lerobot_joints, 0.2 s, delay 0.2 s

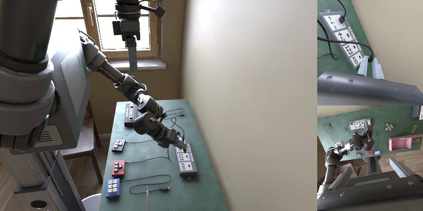R joints 152 9 -99 118 -55 53 -149, 315 -32 1372, 0 0 -100, 0 -100 0, 110. L joints 41 6 -72 105 -42 -96 -15, 498 -37 968, 74 -6 -67, 50 -63 60, 15. Torso joints 866. Camera 305 -591 1597, 13 80 -58, 99 -16 0
{"right_j1.pos": 151.9, "right_j2.pos": 9.4, "right_j3.pos": -99.1, "right_j4.pos": 118.0, "right_j5.pos": -54.5, "right_j6.pos": 53.2, "right_j7.pos": -148.6, "right_grip.pos": 100, "left_j1.pos": 40.8, "left_j2.pos": 5.7, "left_j3.pos": -72.1, "left_j4.pos": 104.9, "left_j5.pos": -41.7, "left_j6.pos": -95.7, "left_j7.pos": -15.4, "left_grip.pos": 13, "t1.pos": 866.1}

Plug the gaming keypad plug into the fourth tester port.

{"right_j1.pos": 151.9, "right_j2.pos": 9.4, "right_j3.pos": -99.1, "right_j4.pos": 118.0, "right_j5.pos": -54.5, "right_j6.pos": 53.2, "right_j7.pos": -148.5, "right_grip.pos": 100, "left_j1.pos": 52.3, "left_j2.pos": 1.8, "left_j3.pos": -86.3, "left_j4.pos": 94.3, "left_j5.pos": -55.2, "left_j6.pos": -88.0, "left_j7.pos": -32.6, "left_grip.pos": 0, "t1.pos": 866.1}
